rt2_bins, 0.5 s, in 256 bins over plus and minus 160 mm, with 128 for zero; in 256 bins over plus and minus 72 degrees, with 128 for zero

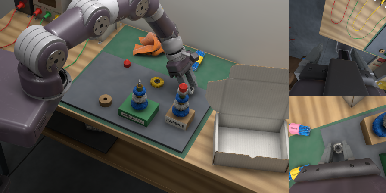R 474 -512 46, -16 -48 -87, -95 31 0, 32. L 459 242 317, 0 0 -100, 0 -100 0, 94. Base. Camera -748 -676 1229, 68 18 -71, 29 -96 3

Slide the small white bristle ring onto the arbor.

0 92 164 196 128 127 141 182 128 128 128 128 128 128 0 128 128 128
